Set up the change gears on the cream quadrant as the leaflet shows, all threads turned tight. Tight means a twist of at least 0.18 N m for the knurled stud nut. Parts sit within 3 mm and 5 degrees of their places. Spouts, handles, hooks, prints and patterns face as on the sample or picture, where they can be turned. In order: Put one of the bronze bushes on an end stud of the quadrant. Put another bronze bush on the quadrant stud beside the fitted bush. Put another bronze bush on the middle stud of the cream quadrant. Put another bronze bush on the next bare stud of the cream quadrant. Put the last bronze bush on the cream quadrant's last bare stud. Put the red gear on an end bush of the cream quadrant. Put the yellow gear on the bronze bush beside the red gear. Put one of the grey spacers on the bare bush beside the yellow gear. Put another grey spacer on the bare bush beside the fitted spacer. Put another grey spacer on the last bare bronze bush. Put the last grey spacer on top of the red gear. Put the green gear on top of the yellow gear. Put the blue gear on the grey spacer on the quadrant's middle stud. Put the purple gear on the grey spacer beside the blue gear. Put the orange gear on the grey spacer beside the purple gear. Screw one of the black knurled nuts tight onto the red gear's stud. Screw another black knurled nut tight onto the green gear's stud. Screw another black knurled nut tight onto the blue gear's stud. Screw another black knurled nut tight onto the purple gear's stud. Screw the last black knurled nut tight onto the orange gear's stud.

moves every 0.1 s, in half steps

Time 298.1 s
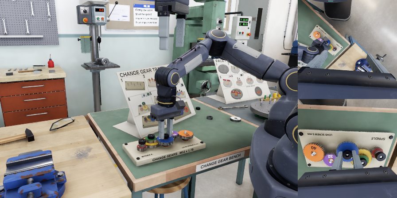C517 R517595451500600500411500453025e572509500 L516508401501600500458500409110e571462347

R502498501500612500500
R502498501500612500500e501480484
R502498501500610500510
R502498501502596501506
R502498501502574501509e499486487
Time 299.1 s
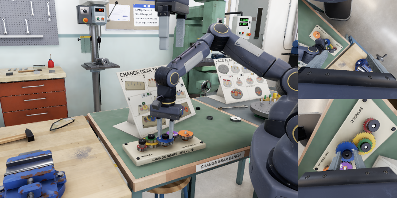C517 R517595451500600500404500530034e572503496 L516508401501600500458500409110e571462347

R502500499500398500500e497526518
R502500501500390500500
R504500501500388500500e498530520
R502498501500388500500
R502498501500386500500
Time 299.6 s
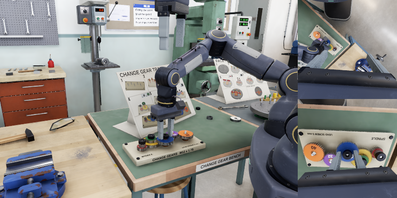C517 R517595451500600500423500436034e572509500 L516508401501600500458500409110e571463347

R502498501500388500500e496526513
R502498499500386500500
R502500499500388500500e496528513
R502500499500390500500
R502500501501390498500
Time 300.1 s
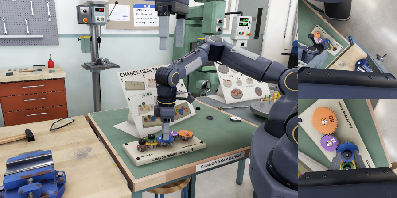C517 R517595451500600500513500401034e571515504 L516508401501600500458500409110e571463347

R502498501500386500500e496524507
R502498501500386500500
R502498501500386500500e498522508
R502498499500390500500
R502500499500390500500e498522508
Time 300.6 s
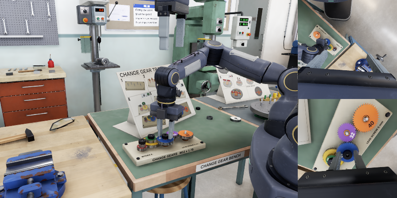C517 R517595451500600500591500459034e571520506 L516508401501600500458500409110e571463347

R502500499500388500500
R502500501500386500500e498520506
R502498501500388500500
R502498501500388500500e497520503
R502498501500388500500
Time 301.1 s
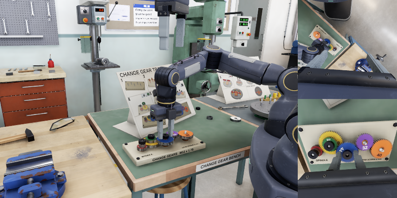C517 R517595451500600500582500557034e570524507 L516508401501600500458500409110e571463347

R502500501500390500500e499516504
R502498499500388500500
R502498499500388500500e499516504
R502498499500388500500
R502500501498392499466e498516501
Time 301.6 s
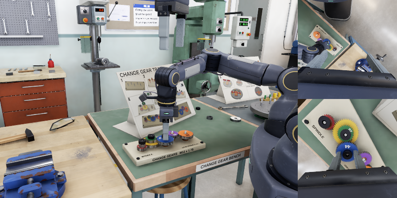C517 R517595451500600501496499600034e570528508 L516508401501600500458500409110e571462347

R500498500498408499500
R502500501500428500500
R502498499500458500500
hold
hold
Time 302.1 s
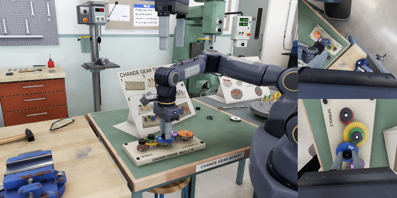C517 R517595451501600500454500589025e570529508 L516508402501600500458500409110e571463347

R502498501499500502500
hold
hold
R502498501500528500500e498506499
R502498501500558500500
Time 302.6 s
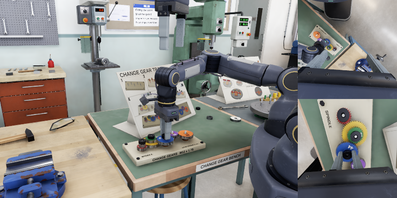C517 R517595451500600500465500594024e570529508 L516508401501600500458500409110e571462347

R502498501500584500500
R502498501500602500500e499490496
R502498501500610500500
R502498501500610500500e497494495
R502498501502610501500
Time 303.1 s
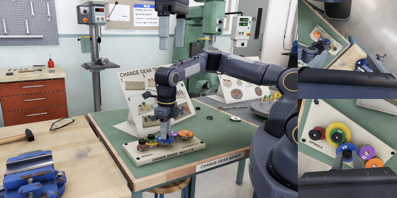C517 R517595451500600500555500584024e570527508 L516508401501600500458500409110e571463347

R502498501500614500500e499488496
R502498501500610500500
R502498501502612501500e499490496
R502498501502614501500
R502498501500612500500
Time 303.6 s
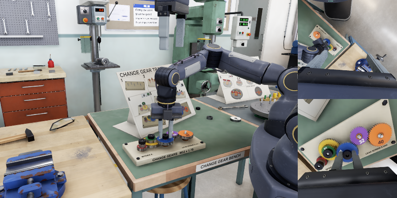C517 R517595451500600500600500497024e571523507 L516508401501600500458500409110e571463347

R502498501500610500500e500484494
R502498501500610500500
R502498501500614500500e500486494
R502498501500614500500
R502498501500612500500e500484492
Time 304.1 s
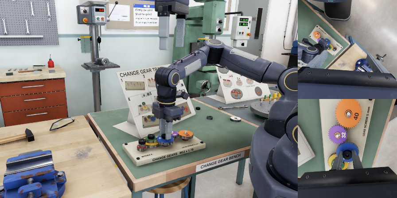C517 R517595451500600500551500414024e571518505 L516508401501600500458500409110e571462347

R502498501500612500500
R502498501500612500500e499482489
R502498501500612500500
R502498501500612500500e499484489
R502498501500612500500
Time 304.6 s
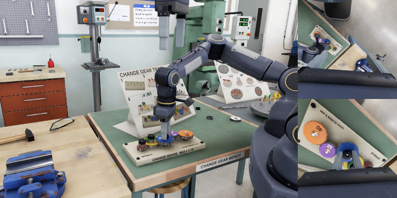C517 R517595451500600500463500407024e571513503 L516508401501600500458500409110e571462347

R502498501500612500500
R502498501500610500500e500480485
R502498501500612500500
R502498501500614500500e500480485
R502498501500612500500
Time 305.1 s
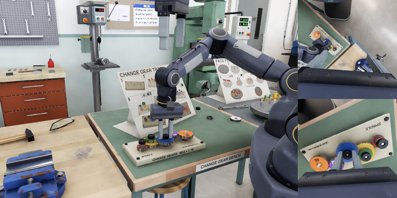C517 R517595451500600500400500492024e572507499 L516508401501600500458500409110e571463347

R502498501500608500510e499482483
R502498501500594500506
R502498501500572500509
R502498501500542500500
R502498499500510500500
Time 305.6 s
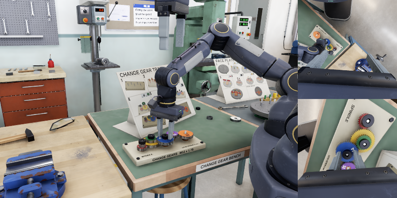C517 R517595451500600500416500554033e572502495 L516508401501600500458500409110e571463347

R502498499500474500500
R502500499500444500500e497518512
R502500501500416500500
R502500501500398500500e497526518
R502498501500390500500
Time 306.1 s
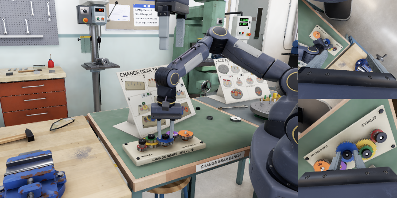C517 R517595451500600500400500491033e572506498 L516508401501600500458500409110e571463347

R502498501500388500500e497528518
R502498501500388500500
R502500499500390500500e496526513
R502498499500388500500
R502498499500388500500e496526513
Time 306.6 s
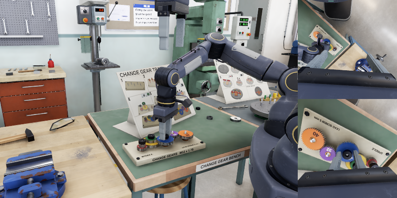C517 R517595451500600500456500410033e571512502 L516508401501600500458500409110e571463347

R502500501500390500500
R502500501500390500500
R502500501500390500500e498522508
R502498501500390500500
R502498501500386500500e497526510
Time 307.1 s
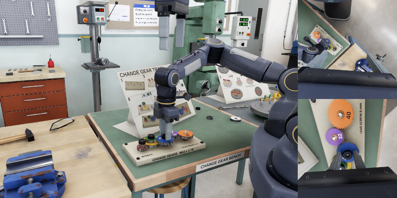C517 R517595451500600500552500415033e571517505 L516508401501600500458500409110e571463347

R502498499500388500500
R502500499500390500500e500520508
R502500499500390500500
R502498499500386500500e498520506
R502498501500386500500
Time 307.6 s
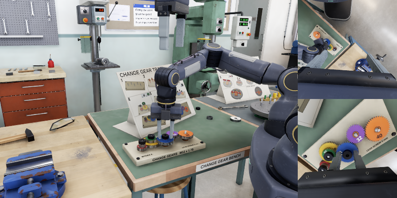C517 R517595451500600500600500499033e570522506 L516508401501600500458500409110e571463347

R502500501500390500500e500516506
R502500501500388500500
R502498501500390500500e500518506
R502498501500388500500
R502500499500388500500e499518504
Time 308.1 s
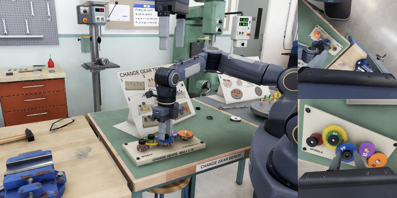C517 R517595451500600500553500584033e570526507 L516508401501600500458500409110e571463347

R501498498500388500500
R502498499498390499500e501512504
R502498501500394500467e501512504
R502500501500408500500
R502500501500428500500
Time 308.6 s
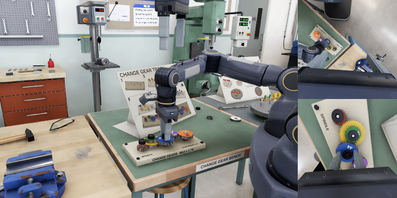C517 R517595451500600500465500594028e570529508 L516508401501600500458500409110e571463347

R502498499500458500500e498508499
hold
hold
R502498501500500500500
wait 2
R502498501500526500500
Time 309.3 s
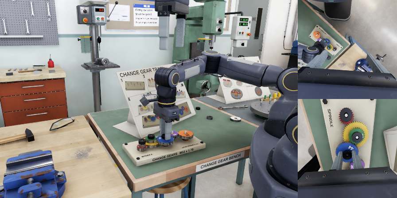C517 R517595451500600500455500590025e570530508 L516508401501600500458500409110e571463347

R502498501500556500500
R502498501500584500500e502494501
R502498501500604500500
R502498501500612500500e501490498
R502498499500612500500
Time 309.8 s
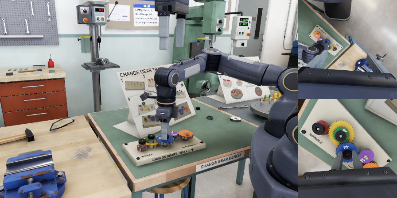C517 R517595451500600500537500593025e570528508 L516508401501600500458500409110e571463347

R502498499502612501500e501490498
R502498499502610501500
R502498499500612500500e501492498
R502498499500612500500
R502498499500614500500e501486496
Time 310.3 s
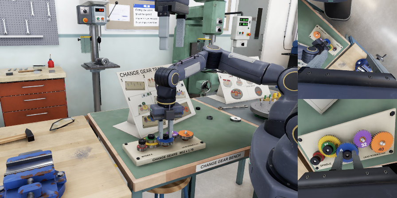C517 R517595451500600500598500518025e570524507 L516508402501600500458500409110e571462347

R502498499502614501500
R502498501502612501500e500486494
R502498501500610500500
R502498501500610500500e501488496
R502498501500614500500
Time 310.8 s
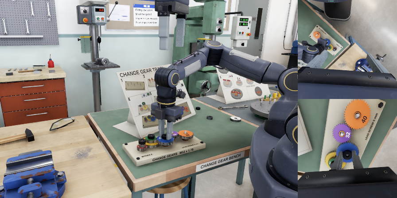C517 R517595451500600500567500426025e571520506 L516508401501600500458500409110e571463347

R502498501500612500500e500486494
R502498501502612501500
R502498501502610501500
R502498501502614501500e501480490
R502498501499612502500
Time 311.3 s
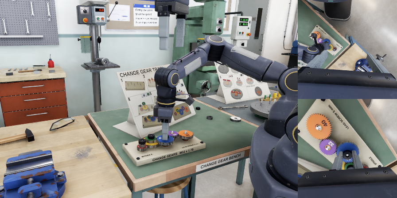C517 R517595451500600500472500404025e571515503 L516508401501600500458500409110e571462347

R502498501499612502500e501482490
R502498501500610500500
R502498501500612500500e500480485
R502498501502612501500
R502498501502614501500e500480485
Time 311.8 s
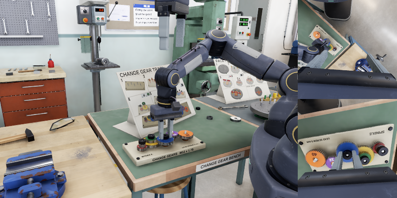C517 R517595451500600500404500472025e572509500 L516508401501600500458500409110e571463347

R502498501500614500500
R502498501500610500510
R502498501500594500506e501482484
R502498501502572501509
R502498501500542500500
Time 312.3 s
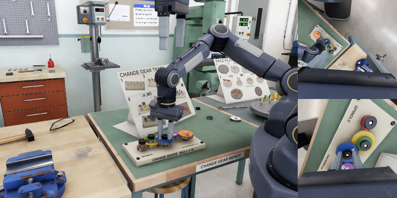C517 R517595451500600500414500551031e572503496 L516508401501600500458500409110e571463347

hold
R502498501500502500500
R502498501500494500500
R502498501500472500500
R502498499500446500500e497516512
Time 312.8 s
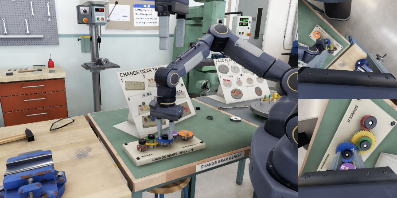C517 R517595451500600500410500543034e572503496 L516508401501600500458500409110e571463347

R502500499500418500500
R502500501500398500500e497526518
R502500501500390500500
R502498501500386500500e497528518
R502498499500386500500
